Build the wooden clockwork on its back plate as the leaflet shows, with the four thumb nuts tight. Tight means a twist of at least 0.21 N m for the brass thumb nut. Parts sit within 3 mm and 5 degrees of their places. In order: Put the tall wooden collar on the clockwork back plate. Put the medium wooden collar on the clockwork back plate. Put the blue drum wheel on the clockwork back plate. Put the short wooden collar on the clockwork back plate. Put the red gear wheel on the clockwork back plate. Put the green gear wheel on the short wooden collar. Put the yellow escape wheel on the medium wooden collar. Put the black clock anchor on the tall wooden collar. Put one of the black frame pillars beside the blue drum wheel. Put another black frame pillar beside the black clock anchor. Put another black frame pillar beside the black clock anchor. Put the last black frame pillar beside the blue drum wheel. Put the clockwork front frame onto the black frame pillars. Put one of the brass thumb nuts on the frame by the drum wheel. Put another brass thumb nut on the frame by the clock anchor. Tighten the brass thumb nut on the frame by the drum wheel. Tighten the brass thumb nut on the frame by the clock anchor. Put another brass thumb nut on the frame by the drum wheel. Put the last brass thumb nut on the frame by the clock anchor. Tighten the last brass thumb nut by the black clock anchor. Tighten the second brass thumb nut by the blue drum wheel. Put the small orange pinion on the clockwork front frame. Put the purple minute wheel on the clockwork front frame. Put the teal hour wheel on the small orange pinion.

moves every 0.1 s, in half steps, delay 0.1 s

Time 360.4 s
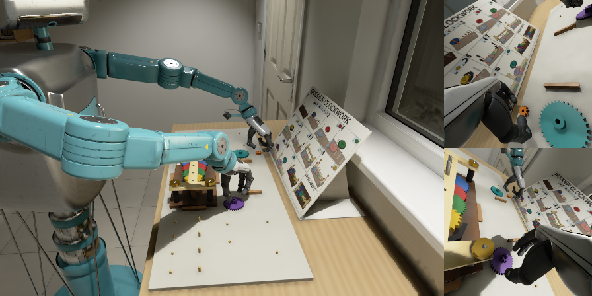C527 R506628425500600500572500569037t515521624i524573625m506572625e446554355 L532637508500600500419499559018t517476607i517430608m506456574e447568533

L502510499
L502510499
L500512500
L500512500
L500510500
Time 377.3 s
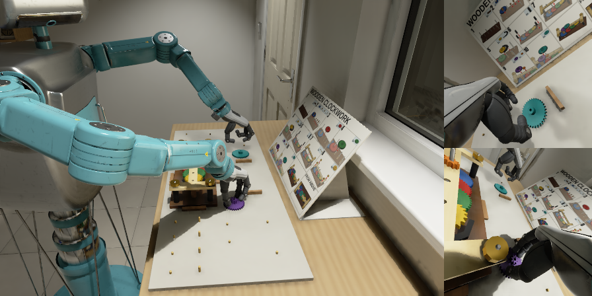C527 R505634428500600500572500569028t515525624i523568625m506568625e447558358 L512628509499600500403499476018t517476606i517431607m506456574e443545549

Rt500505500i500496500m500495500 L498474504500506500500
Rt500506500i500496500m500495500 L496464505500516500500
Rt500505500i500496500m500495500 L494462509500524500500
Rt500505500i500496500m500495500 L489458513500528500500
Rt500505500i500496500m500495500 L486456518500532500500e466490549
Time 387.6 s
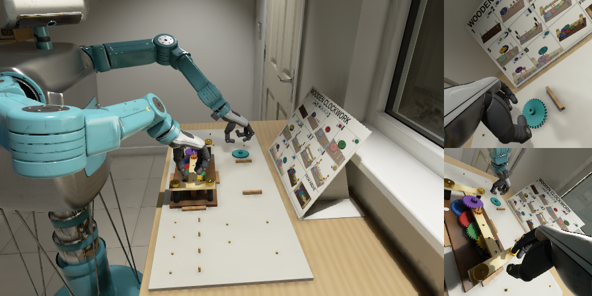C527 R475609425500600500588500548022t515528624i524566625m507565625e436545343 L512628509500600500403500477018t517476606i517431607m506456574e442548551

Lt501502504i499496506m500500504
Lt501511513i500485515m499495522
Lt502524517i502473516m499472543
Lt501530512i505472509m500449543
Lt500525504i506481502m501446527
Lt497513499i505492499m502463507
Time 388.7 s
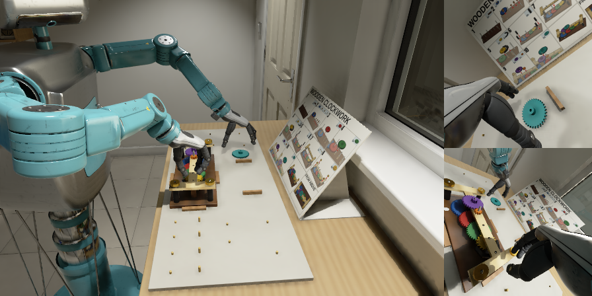C527 R475608426500600500588500548022t515528624i524566625m507565625e436545343 L512628509500600500403500477096t516512623i524394624m506394626e442548551

Lt500487501i500514501m500511500
Lt500487501i500510500m500511500
Lt500489500i500511500m500512500
Lt500489500i500511500m500512500
Lt500489500i500510500m500512500
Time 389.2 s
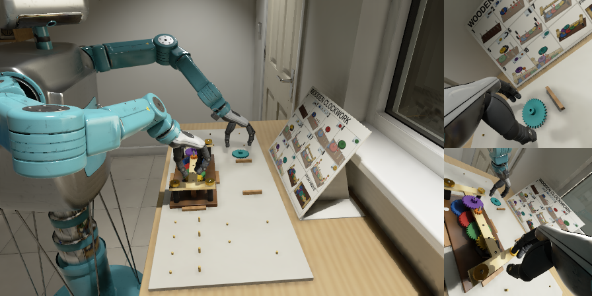C527 R475609426500600500588500548022t515528624i524566625m507565625e436545343 L512628509500600500403500477068t515495625i524415626m506410625e442548551

Lt500489500i500511500m500512500
Lt500490500i500512500m500512500
Lt500491500i500506500m500511500
Lt500492500i500504500m500505500
Lt500497500m500504500
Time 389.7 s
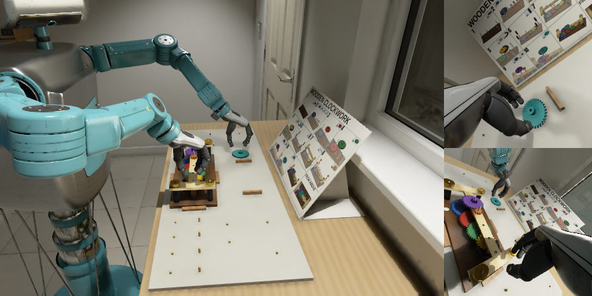C527 R475609426500600500588500548022t515528624i524566625m507565625e436545343 L512628509500600500403500477036t515480625i524429626m506429626e442548551

Lt500500499m500501500
Lt500496499i500503499m500504499
Lt500498500i500501500m500501500
hold
Li500499500
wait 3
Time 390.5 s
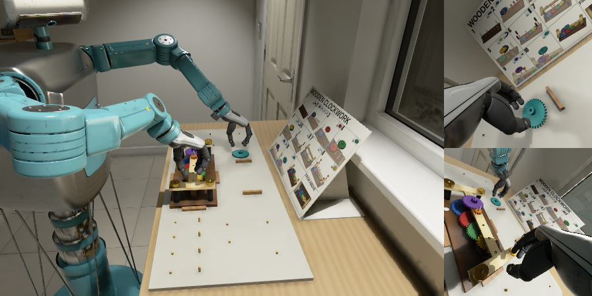C527 R475609426500600500588500548022t515528624i524566625m507565625e436545343 L512628509500600500403500477029t515476625i524431625m506432625e442548551

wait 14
L500502500
L504510495
L508518487
L508524487
L506526491
L502520496500498500500
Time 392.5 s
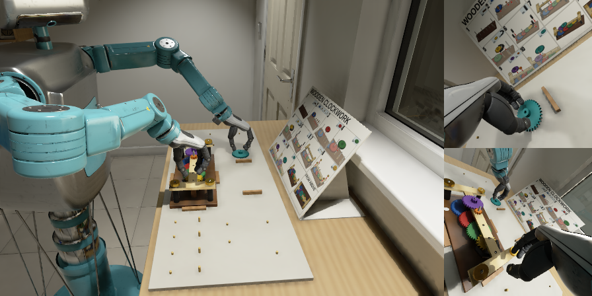C527 R475609425500600500588500548022t515528624i524566625m507565625e436545343 L514632507500600500403500477029t515476625i524431625m506432625e444550549

L502512499
L500506500
hold
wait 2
Lt500496500i500502500m500503500
Lt500494500i500505500m500505500
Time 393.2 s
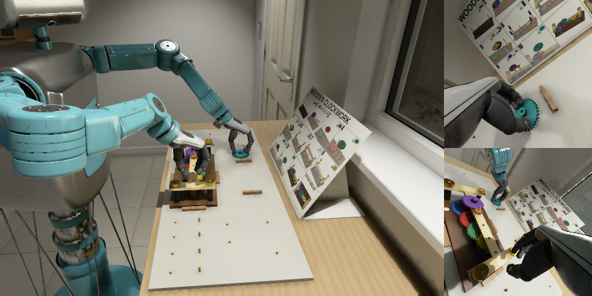C527 R475609426500600500588500548022t515528624i524566625m507565625e436545343 L514634506500600500403500476029t515476624i524431625m506432625e444552547

Lm500505500
Lt500494500i500505500m500505500
Lt500495500i500505500m500505500
Lt500495500i500505500m500505500
Lt500494500i500501500m500501500
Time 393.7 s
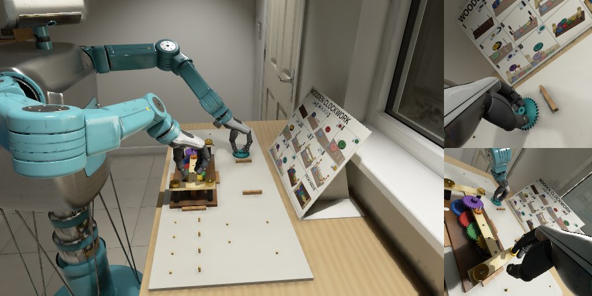C527 R475609426500600500588500548022t515528624i524566625m507565625e436545343 L514634506500600500403500476013t515468625i524439626m506439626e444552547

Lt500494500
Lt500498499i500502499m500502499
Lt500495498i499505499m500505498
Lt501490496i499508498m500508497
Lt501487496i499508498m500508497
Lt501487496m500506498
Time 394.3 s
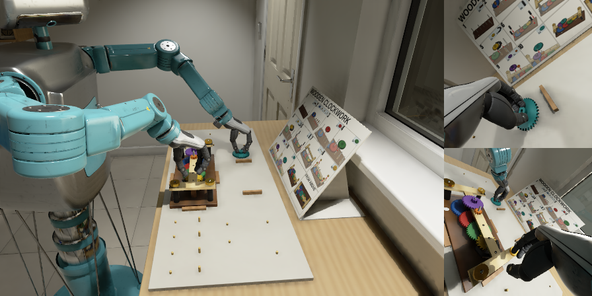C527 R475609426500600500588500548022t515528624i524566625m507565625e436545343 L514634506500600500403500476008t515465624i524440625m506442625e444552547

hold
hold
hold
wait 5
L500496500
L500486500
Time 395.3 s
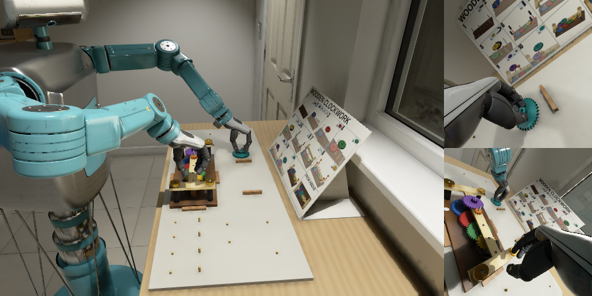C527 R475609426500600500588500548022t515528624i524566625m507565625e436545343 L514634506500600500403500476008t515464624i524441625m506442625e444552547

L500472500
L498458497501504502500e498470504
L487442489501510502500e494458509
L475432479500516500500e487454519
L458430461500524500500e482454523
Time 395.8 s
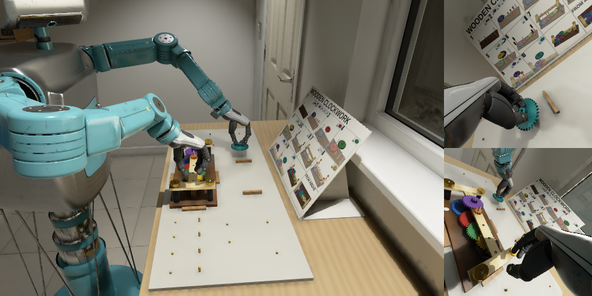C527 R475609425500600500588500548022t515528624i524566625m507565625e436546343 L511622504500600500402500482008t515464624i524441625m506442625e442544550

L442438446500532500500e483454517
L432450436500532500500
L425462430500532500500
L424470429498532501500
L422478428500530503500
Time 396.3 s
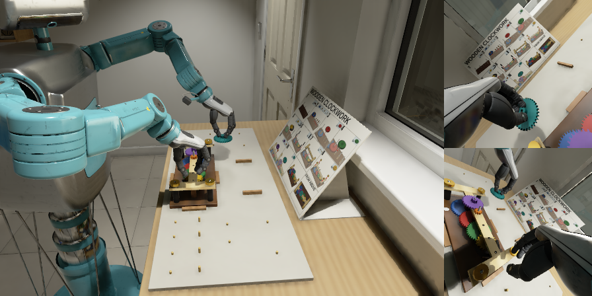C527 R475608425500600500588500548022t515528624i524566625m507565625e436546343 L495609489501600500400501509008t515464624i524441625m506442625e439536553

L422488428501532502500e506484481
L425494430500534500500t503488496e506482478
L440500444498532501500
L458506461500526503500
L474508474498518501500
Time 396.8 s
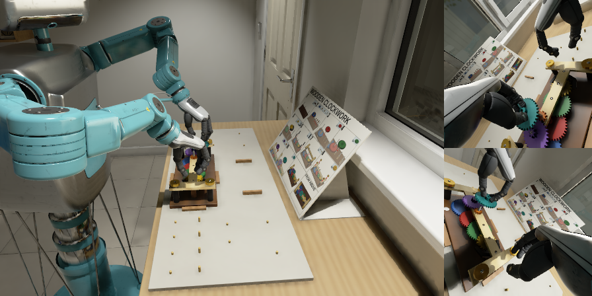C527 R475609425500600500588500548022t515528624i524566625m507565625e436546343 L476607472501600500407500537007t516464624i524441626m506442625e440532549

L484510484500510500500
L493506493500504500500
hold
hold
hold
hold
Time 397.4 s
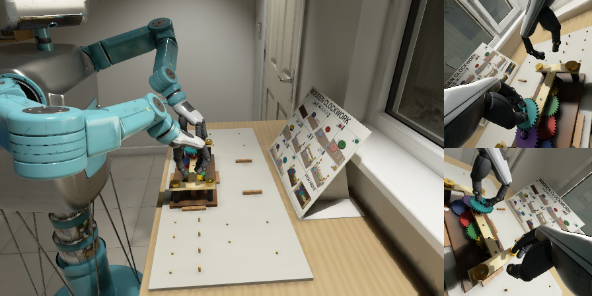C527 R475608426500600500588500548022t515528624i524566625m507565625e436546343 L473609469500600500410500544007t516464624i524441626m506442625e441533548

L498502501
L498504504
L500506503i498508497
L501508502
L500508500
L500508500
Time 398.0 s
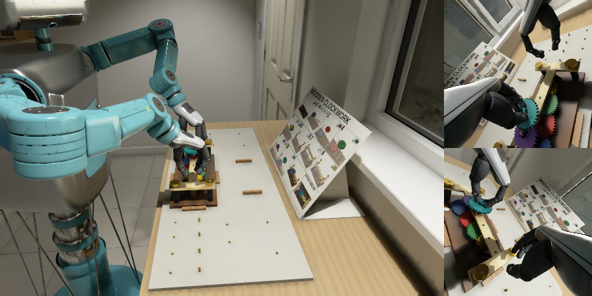C527 R475609426500600500588500548022t515528624i524566625m507565625e436546343 L472610470500600500410500544007t516464624i524441625m506442625e442534548

L500508500
L500506500
L500508500
L500510500
L500512500
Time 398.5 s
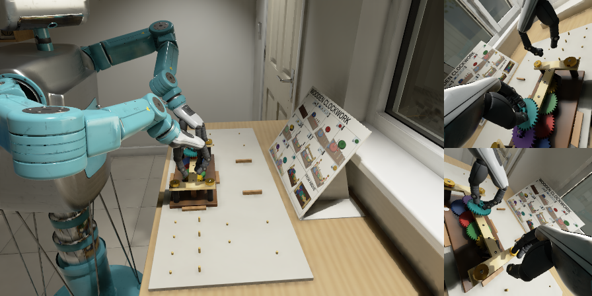C527 R475608426500600500588500548022t515528624i524566625m507565625e436546343 L472612470500600500410500544007t516464624i524441625m506442625e442535548

L500512500
L500510500
L500510500
L500510500
L501508502
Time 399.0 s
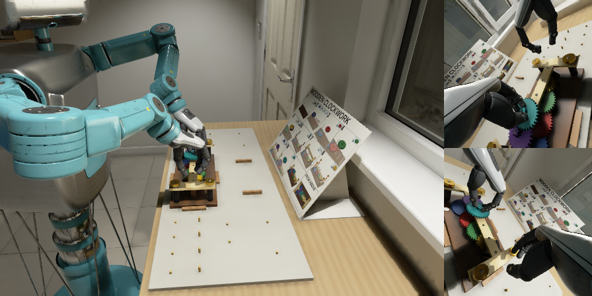C527 R475608426500600500588500548022t515528624i524566625m507565625e436546343 L472615470500600500410500544007t516464624i524441625m506442625e443538548

L500500500
hold
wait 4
R500498500 Lt501488496i498507498m500504498
R499488496 L501500502t500494498i499503499m500502499
R501476487 Lt500501500i501500500m499500500
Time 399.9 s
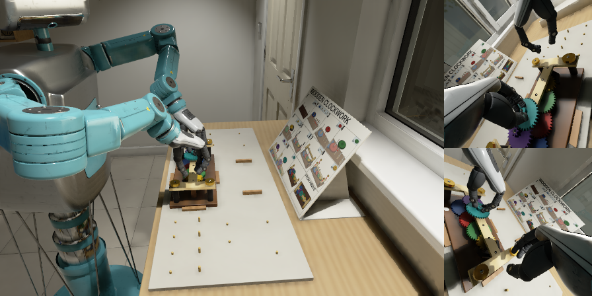C527 R475608426500600500588500548022t515528624i524566625m507565625e436546343 L472615470500600500410500544008t516464624i524441625m506442625e443538548

R502464469 Li500499500m500499500
R504460450 Lt500501500i500498500m500498500
R505462432 Lt500502500i499498500m500497500
R506470422 L500498500t500503500i500497500m500496500
R504482426 L500490500t500507500i500494500m500494500
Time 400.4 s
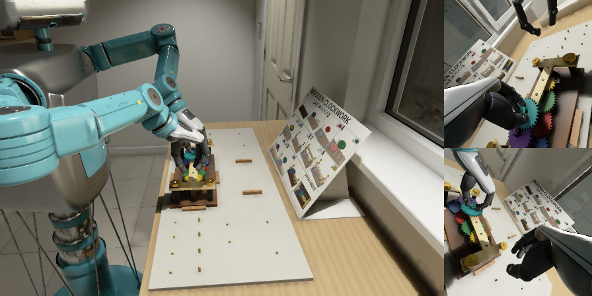C527 R476600415500600500588500548022t515528624i524566625m507565625e427544335 L472615470500600500410500544012t516467624i524438626m506440625e443538548

R503492439 L500478503i500495500
R502502459 L498466514t500504500i500498500
R502510479 L498456531t500501500
R501510492 L496456560500498500500m500499500
L495462582501496502500e444476570
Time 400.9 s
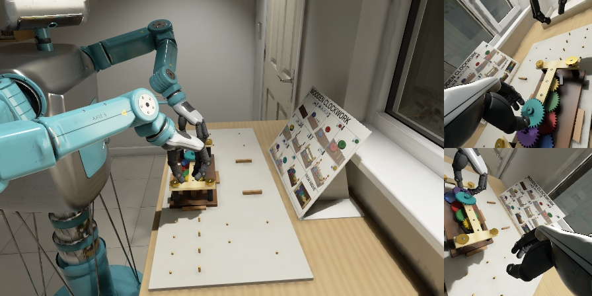C527 R476598401500600501587500548022t515528624i524566625m507565625e414547328 L472607475501600500410501543024t516473624i524434626m506434625e437532556

L494470595501496502500e431480579
L494474598500496500500e424490576
L494478598500496500500
L494480598501496502500
L494484598501496502500
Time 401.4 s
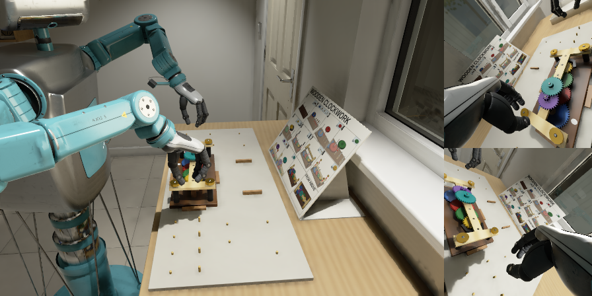C527 R476599401500600501588500548022t515528624i524566625m507565625e414547328 L471600498501600500408501540024t516473624i524434626m506433625e421531573

L494488595500496500500e416540558
L495494585500496500500
L494500571501496502500
L498504548
L500508527
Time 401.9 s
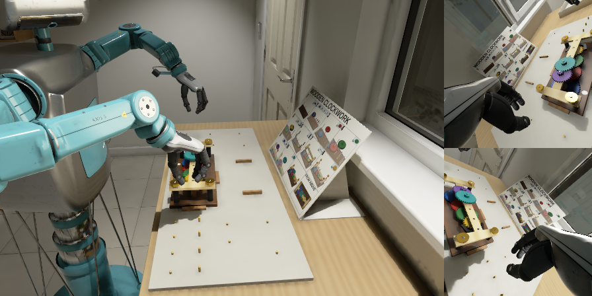C527 R476599401500600500588500548022t515528624i524566625m507565625e414547328 L470597522500600499407500537024t516473624i524434626m506433625e400539587

L499508513
hold
hold
hold
hold
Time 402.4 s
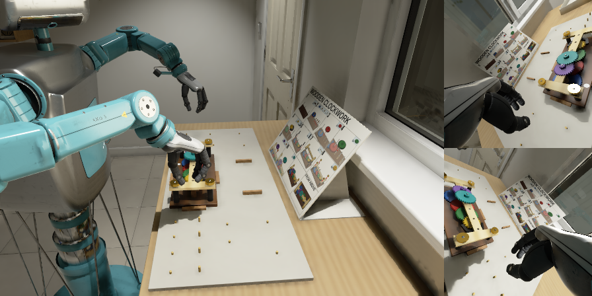C527 R476599401500600500588500548022t515528624i524566625m507565625e415547328 L469599526500600500407500537024t516473624i524434626m506433625e398541588

hold
hold
hold
hold
hold
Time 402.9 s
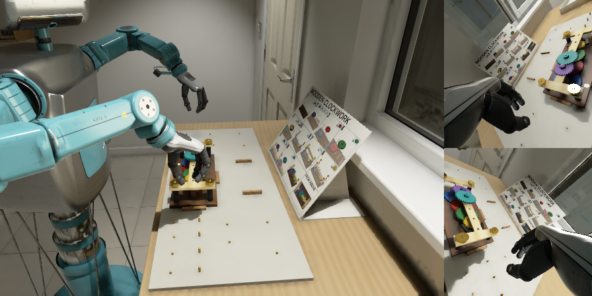C527 R476599401500600500588500548022t515528624i524566625m507565625e415547328 L469599526500600500407500537024t516473624i524434626m506433625e398541588

done
